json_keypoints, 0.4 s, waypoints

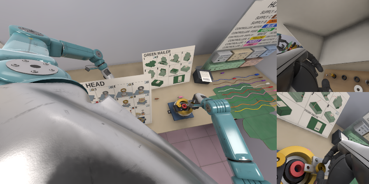R 518 -79 100, 0 0 -100, 95 31 0, 9, tips 17 29 106, 18 65 108, 7 43 70. L 281 460 106, 0 0 -100, 4 100 0, 11, tips 17 -28 107, 18 -66 107, 6 -44 74. Base. Head 39 58. Camera 85 44 674, 41 33 -85, 63 -78 0
{"right": {"points": [517.6, -78.5, 220.5, 503.9, -83.2, 100.5, 531.8, -74.0, 100.5], "thumb": [16.5, 29.5, 106.2], "index": [18.0, 64.5, 107.6], "middle": [6.7, 43.1, 70.0]}, "left": {"points": [281.3, 460.9, 226.0, 282.0, 476.2, 105.9, 280.7, 444.7, 106.0], "thumb": [17.0, -28.3, 106.6], "index": [17.6, -65.8, 107.5], "middle": [6.4, -43.7, 74.4]}, "base": [0.0, 0.0, 0.000], "head": [0.681, 1.017]}

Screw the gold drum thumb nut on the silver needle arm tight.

{"right": {"points": [518.7, -77.0, 219.0, 509.9, -93.0, 99.1, 527.6, -63.1, 98.9], "thumb": [15.9, 25.8, 106.1], "index": [17.5, 67.5, 107.6]}, "left": {"points": [281.7, 460.7, 226.0, 282.3, 476.0, 106.0, 281.0, 444.5, 106.1], "thumb": [17.1, -28.2, 106.6], "index": [17.5, -66.2, 107.6], "middle": [5.5, -43.8, 74.1]}, "base": [0.0, 0.2, 0.001]}
